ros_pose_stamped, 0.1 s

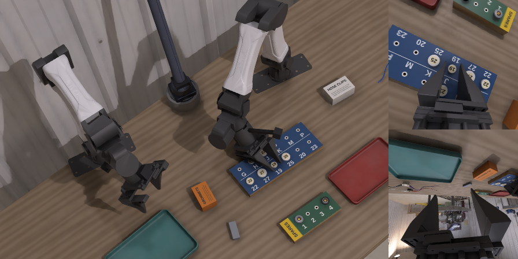R 324 -232 125, 53 33 -78, -62 78 -9, 75. L 348 126 32, 56 25 -79, 41 -91 0, 31. Camera 1106 -278 1649, -51 13 -85, 42 90 -11
right_pose: {position: {x: 0.3243, y: -0.2324, z: 0.1253}, orientation: {x: -0.324, y: 0.886, z: 0.067, w: 0.325}}
right_gripper: {position: 0.0750}
left_pose: {position: {x: 0.3481, y: 0.1257, z: 0.0320}, orientation: {x: -0.924, y: -0.198, z: -0.318, w: 0.068}}
left_gripper: {position: 0.0306}

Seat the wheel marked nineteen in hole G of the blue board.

right_pose: {position: {x: 0.3243, y: -0.2323, z: 0.1251}, orientation: {x: -0.324, y: 0.886, z: 0.067, w: 0.325}}
left_pose: {position: {x: 0.3481, y: 0.1257, z: 0.0322}, orientation: {x: -0.924, y: -0.199, z: -0.319, w: 0.067}}
left_gripper: {position: 0.0156}
